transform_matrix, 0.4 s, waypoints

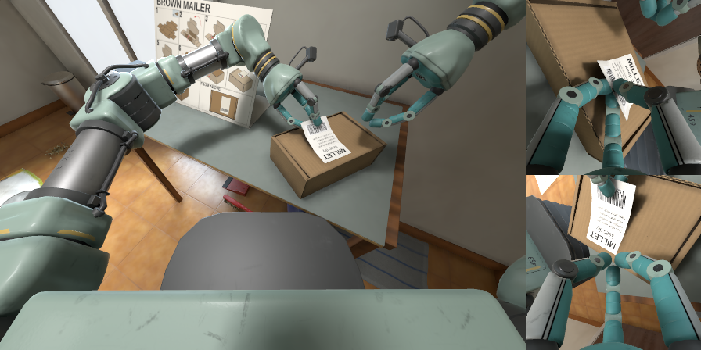R 405 -227 168, -14 55 -82, 21 -79 -57, 6, tips 0 -11 147, 9 5 146, -9 5 146. L 450 -125 121, -51 -69 -52, -45 -31 84, 0, tips 0 8 147, 6 -4 146, -5 -4 147. Base. Head 0 54. Camera 99 -2 387, 59 0 -81, 0 -100 0
right matrix: 0.967 0.210 -0.145 0.405 0.255 -0.792 0.554 -0.227 0.002 -0.573 -0.820 0.168; gripper: 0.006; thumb: 0.000 -0.011 0.147; index: 0.009 0.005 0.146; middle: -0.009 0.005 0.146
left matrix: 0.735 -0.453 -0.505 0.450 -0.660 -0.306 -0.686 -0.125 0.156 0.837 -0.524 0.121; gripper: 0.000; thumb: 0.000 0.008 0.147; index: 0.006 -0.004 0.146; middle: -0.005 -0.004 0.147
base: 0.000 0.000 0.000
head: -0.003 0.937

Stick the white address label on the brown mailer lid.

right matrix: 0.966 0.210 -0.148 0.405 0.257 -0.793 0.553 -0.227 -0.001 -0.572 -0.820 0.167; middle: -0.009 0.005 0.147
left matrix: 0.733 -0.464 -0.497 0.451 -0.661 -0.315 -0.681 -0.124 0.159 0.828 -0.537 0.116; thumb: 0.000 -0.002 0.143; index: -0.004 0.002 0.140; middle: 0.007 0.004 0.140
head: -0.006 0.936
